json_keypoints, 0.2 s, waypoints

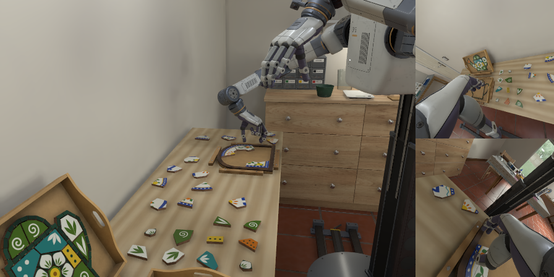R 433 -257 844, 0 0 -100, -100 10 -1, 55, tips 15 12 124, 24 81 125, 6 82 125, -10 41 66, -22 40 59. L 460 338 1203, 0 0 -100, -92 -39 0, 96, tips 15 12 123, 21 -106 124, 4 -106 125, -13 -107 122, -28 -104 102. Base. Camera 668 1122 1338, -3 -94 -33, -100 4 -3
{"right": {"points": [432.9, -256.5, 963.9, 470.6, -260.5, 844.1, 396.4, -253.1, 843.7], "thumb": [14.9, 11.9, 124.1], "index": [23.6, 81.4, 125.0], "middle": [6.4, 81.6, 125.2], "ring": [-9.8, 40.5, 66.1], "little": [-21.6, 39.6, 59.2]}, "left": {"points": [459.7, 338.2, 1322.6, 406.3, 315.8, 1202.5, 513.2, 360.8, 1202.6], "thumb": [15.1, 12.0, 123.1], "index": [21.1, -105.7, 124.2], "middle": [4.0, -106.2, 125.3], "ring": [-12.5, -106.9, 121.6], "little": [-28.1, -104.4, 102.2]}, "base": [0.0, 0.0, 0.000]}

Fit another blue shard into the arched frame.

{"right": {"points": [348.2, -382.7, 963.9, 377.5, -408.8, 844.1, 319.6, -358.5, 843.6], "thumb": [15.0, 10.6, 124.0], "index": [23.5, 81.4, 125.0], "middle": [6.4, 82.4, 125.2], "ring": [-9.9, 40.5, 66.2], "little": [-21.5, 38.6, 60.0]}, "left": {"points": [458.5, 336.2, 1323.1, 405.1, 314.0, 1203.0, 512.0, 359.0, 1203.2]}, "base": [0.1, 0.3, 0.000]}
